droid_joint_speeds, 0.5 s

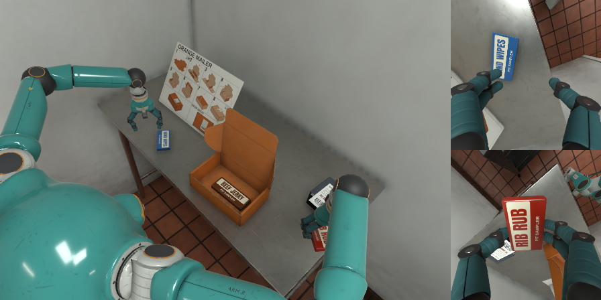R joints 65 109 -51 99 111 -82 -116, 403 -498 192, 9 6 -99, -61 80 0, 52, tips 0 -35 145, 12 35 146, -12 34 147. L joints 102 66 -93 86 103 -75 -3, 538 275 91, 0 0 -100, -74 67 0, 78, tips 0 48 145, 12 -47 147, -12 -47 147. Torso joints 464. Base. Camera -88 -469 972, 58 34 -74, 52 -85 2

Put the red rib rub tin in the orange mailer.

[0.00, 0.00, 0.00, -0.01, 0.00, 0.00, -0.01, 0.71, 0.000, 0.000, 0.000, 0.000, 0.000, 0.000, 0.000, 0.000, 0.000, 0.00, -0.01, 0.00, 0.00, 0.00, 0.00, 0.00, 0.38, 0.000, 0.000, 0.000, 0.000, 0.000, 0.000, 0.000, 0.000, 0.000, 0.000, -0.005, 0.088, -0.276]
